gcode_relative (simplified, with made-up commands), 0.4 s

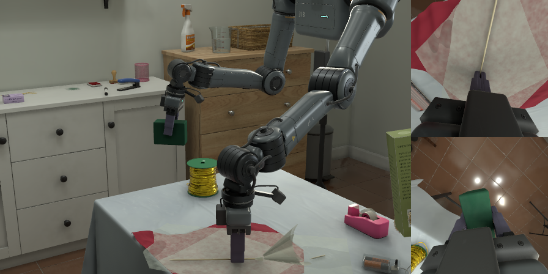R 482 -260 845, 15 -9 -98, -49 -87 0, 52. L 562 513 767, 0 -1 -100, -35 -94 1, 2. Base. Camera 978 1461 1333, -33 -90 -28, -94 34 -1

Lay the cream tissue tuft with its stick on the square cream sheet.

T1 G91 G1 X0.0 Y0.0 Z0.0 A0.0 B0.0 C0.0 S49.9
T2 G91 G1 X0.3 Y-0.5 Z-1.2 A0.2 B0.0 C0.0 S41.9
